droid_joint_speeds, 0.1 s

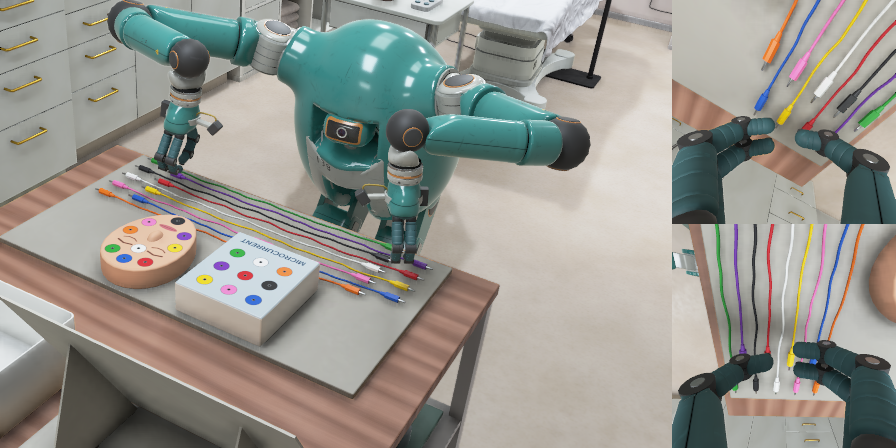R joints 115 72 -70 111 100 -99 58, 478 -203 81, 4 -10 -99, 99 14 3, 19, tips 0 -19 130, 12 17 131, -12 17 131. L joints 108 83 -66 109 -84 98 -99, 497 297 77, 8 11 -99, -87 -48 -12, 19, tips 0 20 130, 12 -17 131, -12 -17 131. Torso joints 389. Base. Camera 1681 721 912, -77 -36 -53, -47 88 9

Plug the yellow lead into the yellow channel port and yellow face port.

[0.01, 0.06, -0.21, -0.12, -0.09, 0.13, 0.53, 0.86, 0.000, 0.024, 0.011, 0.000, 0.020, 0.000, 0.000, 0.020, 0.000, -0.09, -0.08, -0.04, -0.12, -0.06, -0.05, -0.61, 0.87, 0.000, -0.015, 0.010, 0.000, -0.010, 0.010, 0.000, -0.010, 0.010, 0.014, 0.000, 0.000, 0.00]
